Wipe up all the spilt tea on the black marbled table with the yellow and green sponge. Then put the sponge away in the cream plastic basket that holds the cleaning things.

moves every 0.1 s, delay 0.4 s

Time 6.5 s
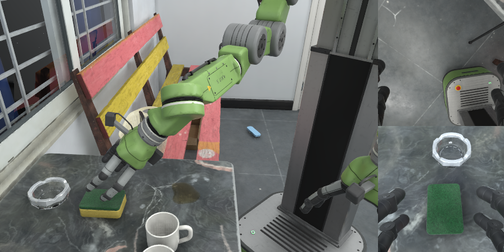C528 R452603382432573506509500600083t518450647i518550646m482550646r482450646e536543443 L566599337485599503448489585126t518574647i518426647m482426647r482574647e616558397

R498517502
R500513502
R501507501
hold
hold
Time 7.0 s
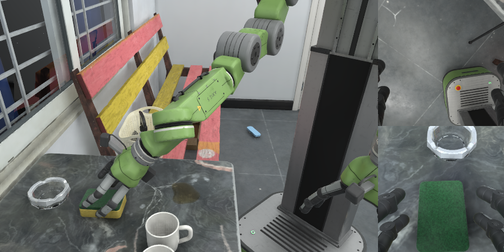C528 R448616383432573506509500600083t518450647i518550646m482550646r482450646e532548441 L565599337485599503448489585126t518574647i518426647m482426647r482574647e616559397

hold
hold
R500500502
Rt500507500i500494500m500494500r500506500
Rt500513500i500488500m500488500r500512500
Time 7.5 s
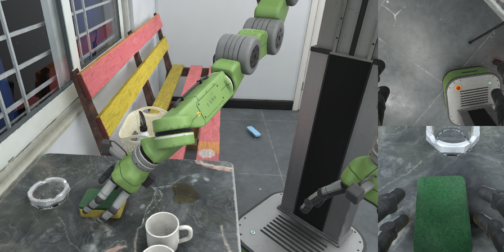C528 R448619383432573506509500600083t518450647i518550646m482550646r482450646e532549441 L565599337485599503448489585126t518574647i518426647m482426647r482574647e616559397

Ri500487500m500487500r500513500
Rt500509500i500488500m500488500r500512500
Rt500510500i500488500m500488500r500512500
Rt500502500i500497500m500496500r500504500
Rt500506499i500492499m500490499r500510499
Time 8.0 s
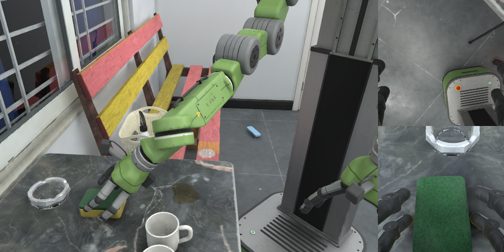C528 R448619383432573506509500600067t518459647i518542646m482542646r482458646e532549441 L565599337485599503448489585126t518574647i518426647m482426647r482574647e616559397

Rt500503500i500497500m500496500r500504500
Rt500504500i500496500m500495500r500505500
Rm500495500r500505500
Rt500501500
hold
